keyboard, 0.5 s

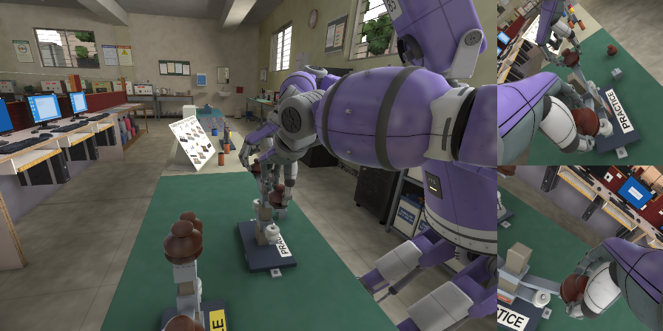R 33 240 666, 1 100 0, -99 2 -16, 43, tips 15 16 124, 24 74 125, 7 74 125, -10 42 57. L 75 240 469, 1 100 -1, 33 -1 -94, 43, tips 15 -17 124, 23 -75 125, 6 -74 125, -10 -42 57. Base. Camera 456, 1 34 94, 100 -2 0

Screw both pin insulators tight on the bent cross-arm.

R> i1 e56 x15 ring -1 2 -1 L> d1 f1 s1 i1 e56 x15 ring 0 -2 -1
